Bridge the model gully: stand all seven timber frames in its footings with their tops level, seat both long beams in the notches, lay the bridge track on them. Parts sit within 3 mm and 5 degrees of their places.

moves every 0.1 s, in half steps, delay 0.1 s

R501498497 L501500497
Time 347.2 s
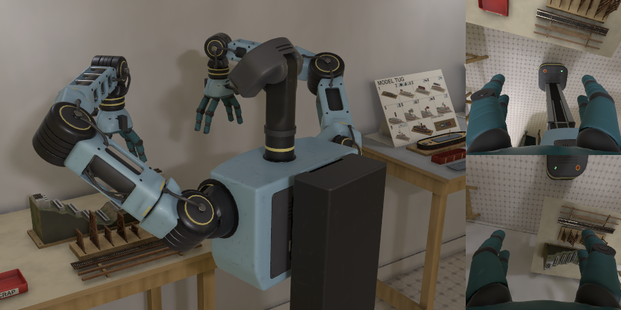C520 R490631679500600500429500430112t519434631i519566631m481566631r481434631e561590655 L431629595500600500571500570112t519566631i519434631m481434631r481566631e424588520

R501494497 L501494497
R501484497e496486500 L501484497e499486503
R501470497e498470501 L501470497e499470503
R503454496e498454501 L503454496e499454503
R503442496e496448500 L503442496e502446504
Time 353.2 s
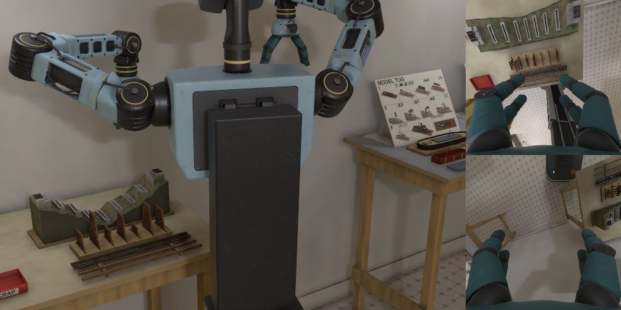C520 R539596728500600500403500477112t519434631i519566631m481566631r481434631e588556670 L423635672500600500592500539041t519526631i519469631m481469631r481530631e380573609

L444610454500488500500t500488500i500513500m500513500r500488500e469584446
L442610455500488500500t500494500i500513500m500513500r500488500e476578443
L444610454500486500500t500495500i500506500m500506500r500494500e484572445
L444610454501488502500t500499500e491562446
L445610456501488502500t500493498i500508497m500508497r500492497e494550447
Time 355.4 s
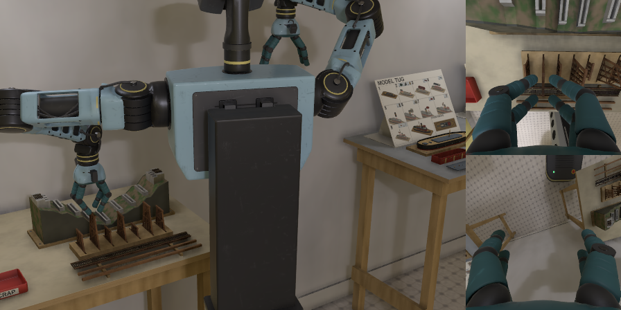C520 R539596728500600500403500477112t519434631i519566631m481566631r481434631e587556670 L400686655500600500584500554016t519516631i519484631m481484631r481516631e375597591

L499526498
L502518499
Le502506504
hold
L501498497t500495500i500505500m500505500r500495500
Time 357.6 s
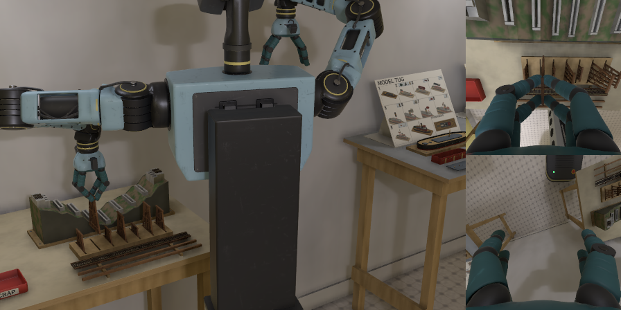C520 R539596728500600500403500477112t519434631i519566631m481566631r481434631e587556670 L399676665500600500584500554000t519506631i519491631m481492631r481507630e375595597

L494486632
L495498630
L497506620
L497514597
L497520575
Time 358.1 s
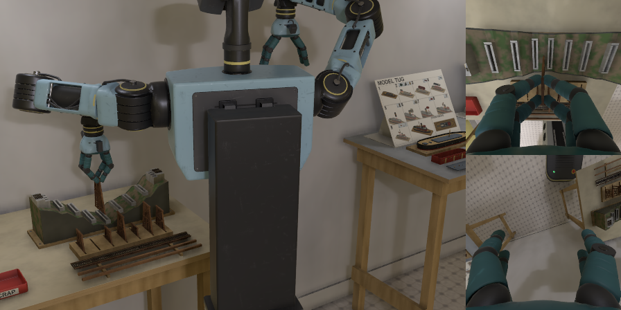C520 R539596728500600500403500477112t519434631i519566631m481566631r481434631e587556670 L398676692500600499584500554000t519506631i519491631m481492631r481507630e381594622

L498526541
L500530518
L499524503
L498516496
hold
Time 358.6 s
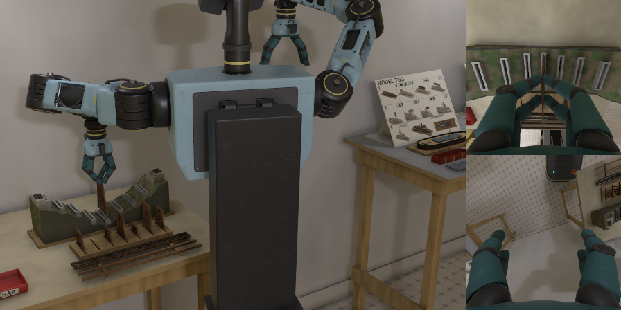C520 R539596728500600500403500477112t519434631i519566631m481566631r481434631e587556670 L397682698500600500584500554000t519506631i519491631m481492631r481507630e384597628

L501502497
hold
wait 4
L502498495
hold
hold
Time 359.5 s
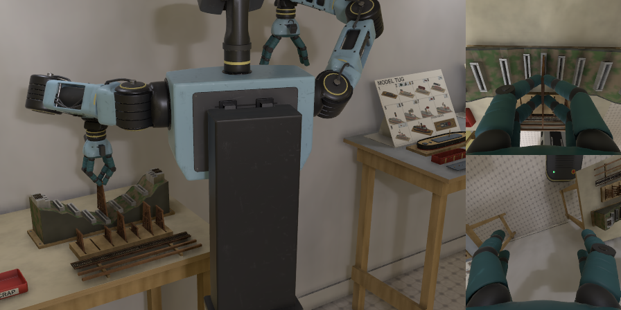C520 R539596728500600500403500477112t519434631i519566631m481566631r481434631e587556670 L397682698500600500584500554000t519506631i519491631m481492631r481507630e384597628

hold
L504504498499502503500
L504512500497504504500t500490496i500518491m500516493r500486493
L504518500
L504518498499502503500
L501518497
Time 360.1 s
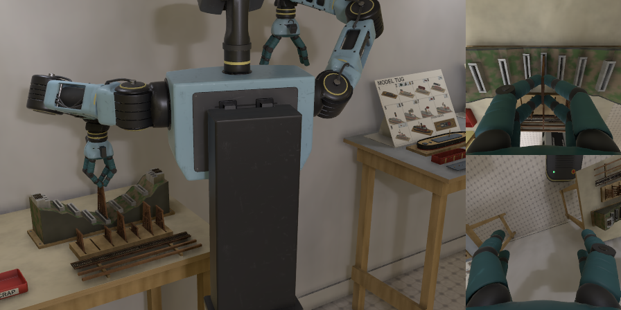C520 R539596728500600500403500477112t519434631i519566631m481566631r481434631e587556670 L398684698498600499585502553000t519506631i519491631m481492631r481507630e385598629

L500516496
L501512497
hold
hold
hold
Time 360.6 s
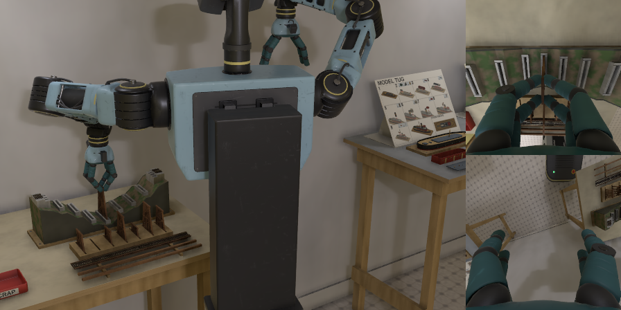C520 R539596728500600500403500477112t519434631i519566631m481566631r481434631e587556670 L398687698498600499585502553000t519506631i519491631m481492631r481507630e386599630

Lt500492497i500514494m500512495r500489495
Lt500497499i500505498m500504498r500496498
Lt500501500i500499500m500499500r500501500
Lt500503500i500497500m500497500r500503500
Lt500505500i500495500m500495500r500505500
L501498497t500510500i500492500m500492500r500509500
Lt500507499i500495499m500495499r500506500
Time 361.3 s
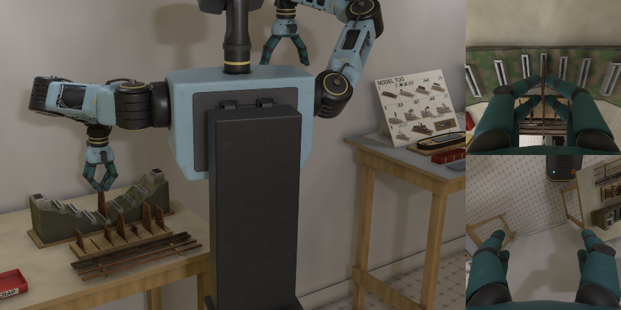C520 R539596728500600500403500477112t519434631i519566631m481566631r481434631e587556670 L398687698498600499585502553011t519513632i519486632m481486631r481513631e385599630

Lm500497499
L501496497m500499500
L504478496501500497500
L510458493503500496500
L527436482503500496500m500501500
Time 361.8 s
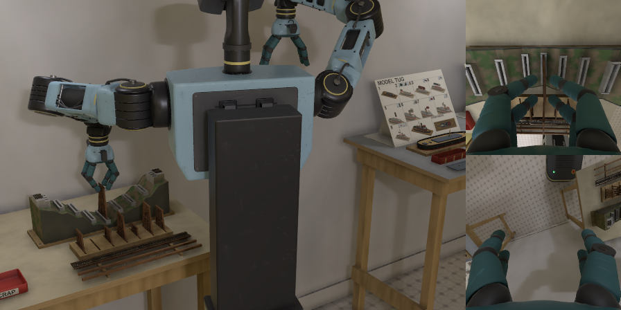C520 R539596728500600500403500477112t519434631i519566631m481566631r481434631e587556670 L399683697499600500585501553017t519517631i519483631m481483631r481516631e385598628

L550430471501500497500
L576446456
L596470446
L609500440e500492500
L610518439497498499500e506498513
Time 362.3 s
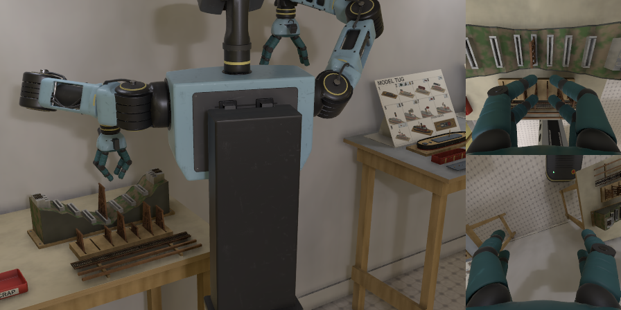C520 R539596728500600500403500477112t519434631i519566631m481566631r481434631e587556670 L416675687500600501585500553017t519517631i519483631m481484631r481516631e382594624

L607532441e509504522
L598538445499498498500
L578538455
L558534464
L532532480
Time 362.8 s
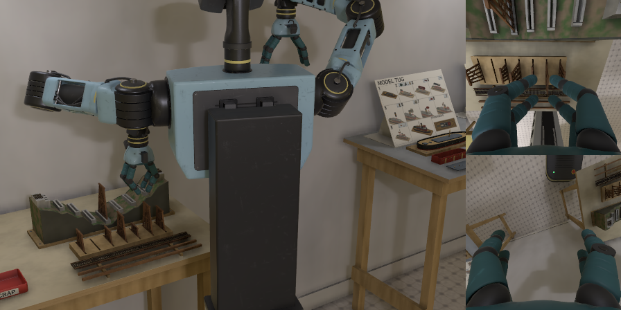C520 R539596728500600500403500477112t519434631i519566631m481566631r481434631e588556670 L434683678500600500584500554017t519517631i519483631m481484631r481516631e384596628

L514530488
L503524496
L501516497
hold
L501502497
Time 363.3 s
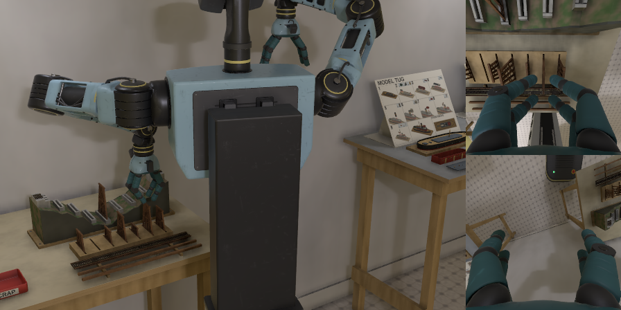C520 R539596728500600500403500477112t519434631i519566631m481566631r481434631e588556670 L435687677500600500584500554017t519517631i519483631m481484631r481516631e385598630

hold
hold
L499512498
L499524498
L501532497
L501530497
